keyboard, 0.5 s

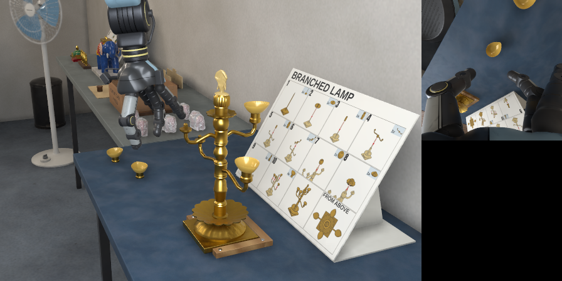R -150 400 1146, 11 99 -5, 42 0 91, 69, tips 0 -47 176, 30 125 157, 0 45 178, -30 125 157. Base. Camera 522, 0 34 94, 100 -1 0

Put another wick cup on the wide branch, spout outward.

> a19 f48 w12 e3 j1
